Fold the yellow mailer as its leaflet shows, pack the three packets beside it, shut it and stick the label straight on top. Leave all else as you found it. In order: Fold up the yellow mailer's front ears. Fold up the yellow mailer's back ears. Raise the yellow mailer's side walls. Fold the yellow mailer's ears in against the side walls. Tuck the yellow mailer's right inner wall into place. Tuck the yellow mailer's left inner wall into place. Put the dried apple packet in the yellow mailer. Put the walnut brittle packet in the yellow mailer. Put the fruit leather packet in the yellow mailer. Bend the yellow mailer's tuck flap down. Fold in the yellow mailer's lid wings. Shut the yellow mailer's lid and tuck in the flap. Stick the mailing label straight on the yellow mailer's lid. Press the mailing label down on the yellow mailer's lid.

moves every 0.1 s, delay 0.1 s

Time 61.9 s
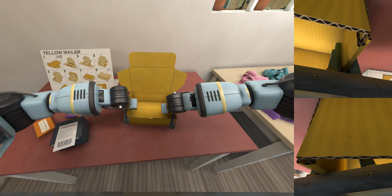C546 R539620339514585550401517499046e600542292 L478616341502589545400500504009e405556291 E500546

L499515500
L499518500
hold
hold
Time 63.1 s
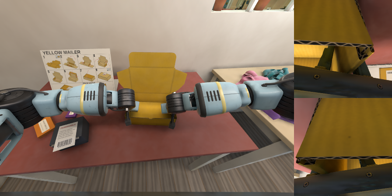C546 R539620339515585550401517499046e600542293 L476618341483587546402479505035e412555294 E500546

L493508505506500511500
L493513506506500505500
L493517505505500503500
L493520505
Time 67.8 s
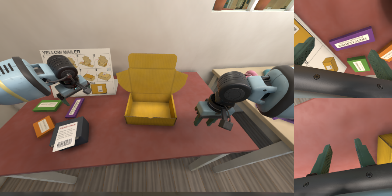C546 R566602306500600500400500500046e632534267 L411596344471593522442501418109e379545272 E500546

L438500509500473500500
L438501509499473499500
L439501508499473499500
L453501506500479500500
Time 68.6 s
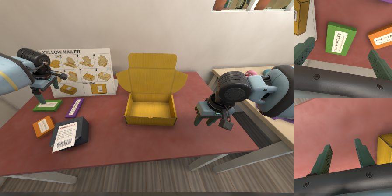C546 R566601306500600500400500500046e632533267 L368596350466594498505500400109e381545274 E500546

hold
L487512501
L475524501
L469530500500501500500
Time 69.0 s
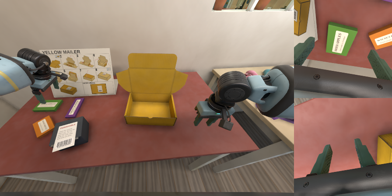C546 R566601306500600500400500500046e632533267 L368597350466594499504500400109e381545274 E500546

L470530501
L474531501
L480532501
L486525500
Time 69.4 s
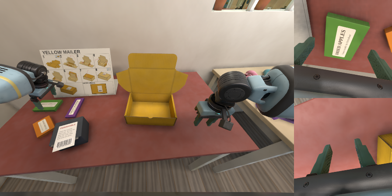C546 R566601306500600500400500500046e632533267 L353611351466594499504500400109e383551276 E500546

L493516500500500500484
L497508500
L499505500
hold
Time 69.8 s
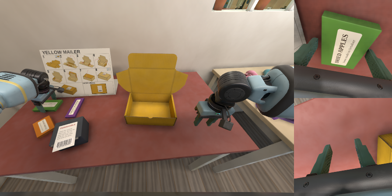C546 R566601306500600500400500500046e632533267 L349619351466594499504500400096e386555278 E500546

hold
hold
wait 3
L500500500500500500497
L500500500500500500496
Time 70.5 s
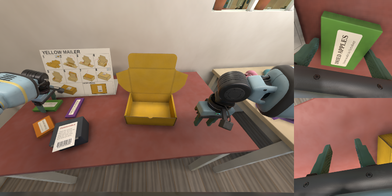C546 R566601306500600500400500500046e632533267 L349620351466594499504500400093e386555278 E500546

L500500500500500500497
hold
L500500500500500500497
hold
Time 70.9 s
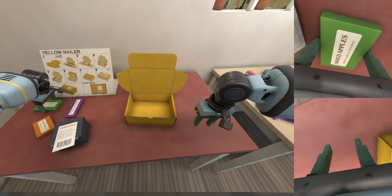C546 R566601306500600500400500500046e632533267 L349620351466594499504500400086e386555278 E500546

L500500500500500500497
hold
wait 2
L513494499500507500500
L527488498500514500500
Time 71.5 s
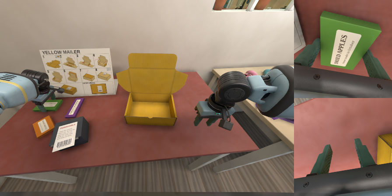C546 R566601306500600500400500500046e632533267 L349620351466594499504500400084e386555278 E500546

L532485496500516500500
L538483495500518500500
L548478495500523500500
L557474494500528499500
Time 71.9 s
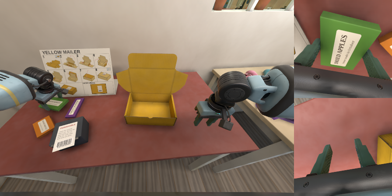C546 R566601306500600500400500500046e632533267 L365613349466594508476500403084e377552269 E500546

L560473493499529499500e491487489
L560472494499529499500e496487496
L560473494499529500500e500489501
L561474494499529500500e502491503
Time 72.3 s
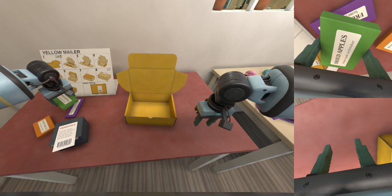C546 R566601306500600500400500500046e632533267 L390601346473594521438500422084e373547264 E500546

L561475493500528499500e505492507
L562477492500527499500e508493511
L563480491499525499500e510493513
L564483491499524500500e515493518
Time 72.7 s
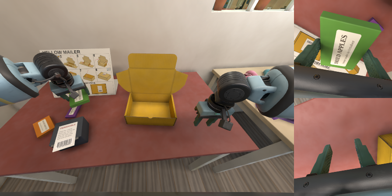C546 R566602306500600500400500500046e632533267 L417591342484594531411500454084e375543267 E500546

L563484490500523500500e519493521
L564486489500523500500e521494522
L563486490500522499500e524494523
L564490491500519499500e530495526
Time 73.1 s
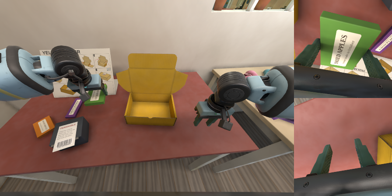C546 R566602306500600500400500500046e632534267 L445584338495594534401499487084e382540276 E500546

L565498494500514500500e537499529
L564505498500507500500e542499529
L563512500
L562515502
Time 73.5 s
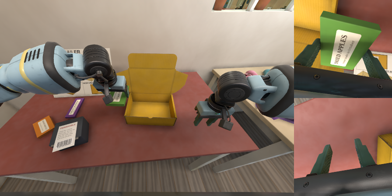C546 R566601306500600500400500500046e632533267 L473584336501594534400499504084e398539287 E500546

L562517502
L562516502
L562516501
L551513501
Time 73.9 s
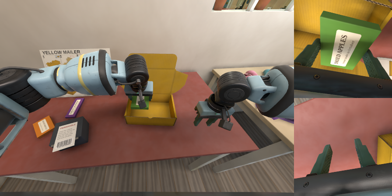C546 R566602306500600500400500500046e632533267 L496590336501594534400499504084e421542297 E500546

L526507500
hold
L498499501
L499499501500501499500
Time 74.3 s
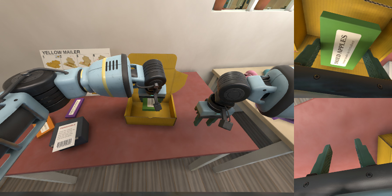C546 R566601306500600500400500500046e632533267 L510594336501594534400499504084e434544299 E500546

hold
L500500500
L500507501
L500521504
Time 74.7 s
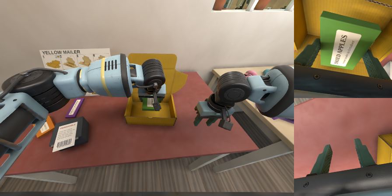C546 R566602306500600500400500500046e632534267 L510594337502594534400500505084e434544299 E500546

L500532505
L500536505
L500536504
L500537501
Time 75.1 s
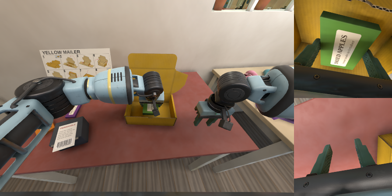C546 R566602306500600500400500500046e632533267 L510608339502594534400500504084e435550299 E500546

L500532500
L500521500
L500510500
hold
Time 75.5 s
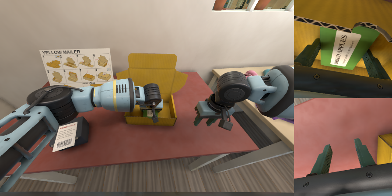C546 R566602306500600500400500500046e632533267 L510619339502594534400500504084e436557298 E500546

hold
hold
L500503499500500500518
hold
L500501500
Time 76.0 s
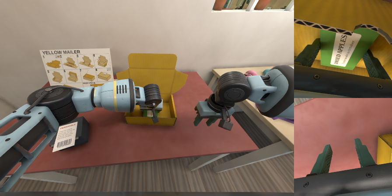C546 R566602306500600500400500500046e632534267 L510620339501594534400500504090e436557298 E500546

hold
hold
hold
hold
L492474495500500500497
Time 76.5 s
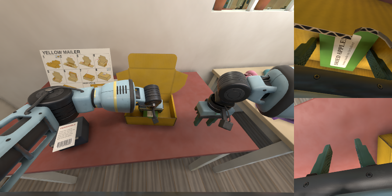C546 R566602306500600500400500500046e632534267 L510620339501594534400500504102e436557298 E500546

L483450489499499500500
L474442486499497500500
L466450486498496499500
L453463487496492499500
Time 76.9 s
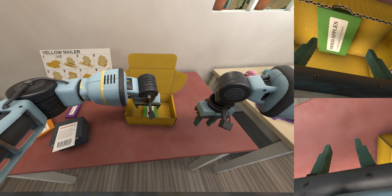C546 R566601306500600500400500500046e632534267 L503604335501594534400500503099e428549298 E500546

L442477488495487498500
L436486488494485498500
L435490489494485498500
L434490489494486498500
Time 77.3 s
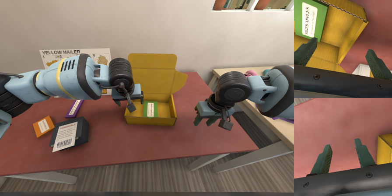C546 R566602306500600500400500500046e632534267 L481592330499596528401503487099e407543292 E500546

L435490489494486498500
L435490489494486499500
L437492488494486499500
L437494488494486498500e463496462
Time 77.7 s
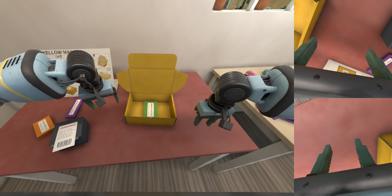C546 R566602306500600500400500500046e632534267 L452588325497598519406504466099e386543279 E500546

L437497487495487498500e465497459
L436501486496488498500e468498456
L437506485496490499500
L438507485496490499500
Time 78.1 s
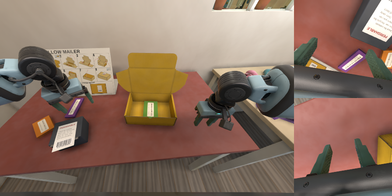C546 R566601305500600500400500500046e632533267 L425586320497599512415504448099e370541261 E500546

L438508485495490499500
L437507485496490499500
L438508485496490499500
L438508484496490499500
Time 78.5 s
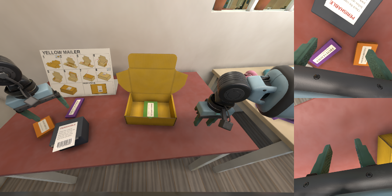C546 R566602306500600500400500500046e632534267 L398590313498600505423502436099e362543243 E500546

L442507486496490499500
L464504491
L488501497
L500500500
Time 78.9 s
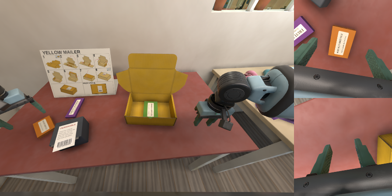C546 R566602306500600500400500500046e632534267 L375592308500600500432500427099e359543233 E500546

hold
hold
hold
L495516506500499500500
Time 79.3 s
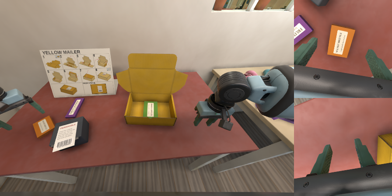C546 R566602306500600500400500500046e632534267 L375592308500600500432500427099e359543232 E500546

L489531512
L485538513
L486537513
L490538509
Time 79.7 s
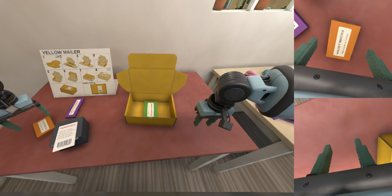C546 R566602306500600500400500500046e632534267 L370605312500600500433500426099e360545235 E500546

L493538506e503506511
L496530503e502503507
L499518502501500500484
L500509500
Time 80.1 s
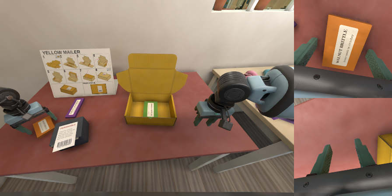C546 R566602306500600500400500500046e632533267 L367619315500600500433500426096e361548240 E500546

L500504499
L500502500
L500501500
hold
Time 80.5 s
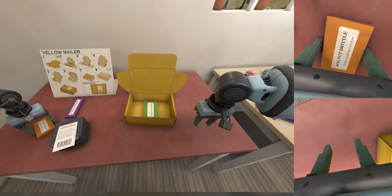C546 R566601306500600500400500500046e632534267 L367621315500600500433500426083e361548240 E500546

hold
L500500500500500500497
L500500500500500500496
hold
L500500500500500500497
hold
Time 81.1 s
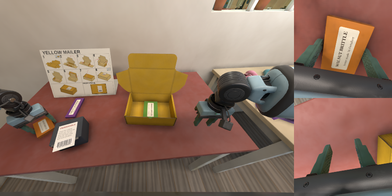C546 R566602306500600500400500500046e632534267 L367621315500600500433500426079e361548240 E500546

L500500500500500500497
hold
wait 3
L511482516500503500500
L522464532500507500500
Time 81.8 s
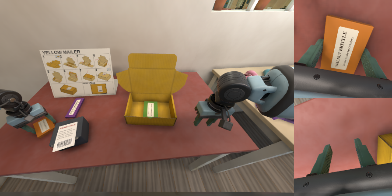C546 R566602306500600500400500500046e632534267 L367621315500600500433500426074e361548240 E500546

L528456539500509500500
L529458537499509500500
L536462532500510500500
L545468525500511500500
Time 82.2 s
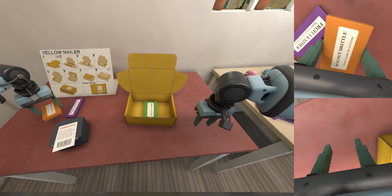C546 R566602306500600500400500500046e632533267 L380603331500600500423500436074e366547253 E500546

L553479513500512500500e514493523
L559487503500513500500e512494518
L561492498500514500500e512496517
L561494497500514500500e515498520
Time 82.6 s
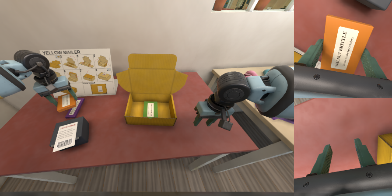C546 R566602306500600500400500500046e632534267 L404594336500600500413500451074e372544264 E500546

L562494496500514500500e517498521
L561493497500513499500e521497524
L562494497500513499500
L562493497500514500500
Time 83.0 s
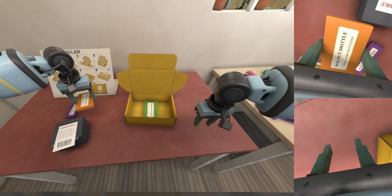C546 R566602306500600500400500500046e632534267 L430592334500600500405500470074e380543273 E500546

L562493496500514500500
L562494497500513500500
L561497499500511500500
L562499501500509499500e543497525
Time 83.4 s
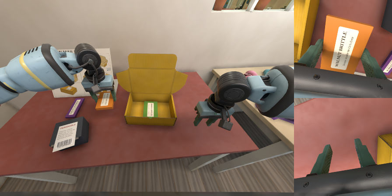C546 R566602306500600500400500500046e632534267 L454589333499600500401499488074e394542285 E500546

L561503503500507499500e545497522
L561505505500505500500
L562507506500504500500
L561508506500503500500
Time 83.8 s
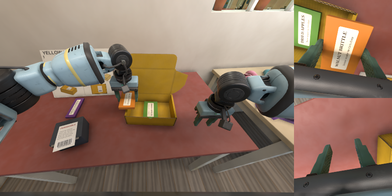C546 R566602306500600500400500500046e632534267 L484591334499600500400499500074e414542295 E500546

L561508506500503499500
L557507506501503499500
L535504504501502500500
hold
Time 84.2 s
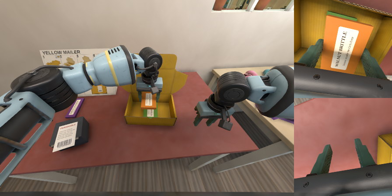C546 R566602306500600500400500500046e632534267 L509594336500600500400500504074e439543299 E500546

L498500501
hold
L500500500
hold
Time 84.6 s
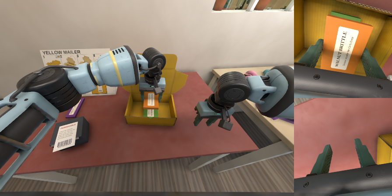C546 R566602306500600500400500500046e632534267 L510594336500600500400500504074e442543299 E500546

R501500500 L500499500
L500499501
hold
hold
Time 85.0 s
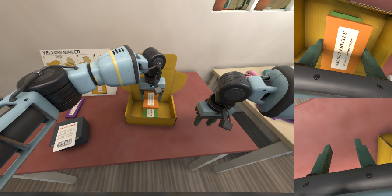C546 R566602306500600500400500500046e632534267 L510594337500600500400500504074e442543299 E500546

hold
L500519504
L500538507
L500547506
L500543503
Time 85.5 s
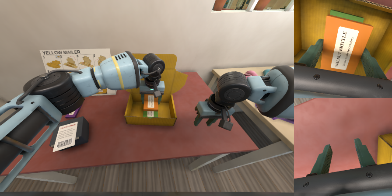C546 R566602306500600500400500500046e632534267 L510602338500600500400500504074e443547299 E500546

L500531501
L500516500
L500506500
hold
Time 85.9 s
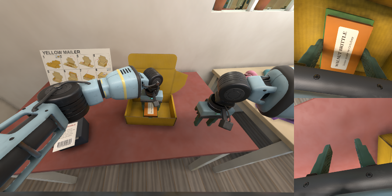C546 R566602306500600500400500500046e632534267 L510616339500600500400500504074e445554299 E500546

hold
L500501500500500500518
hold
L500500500
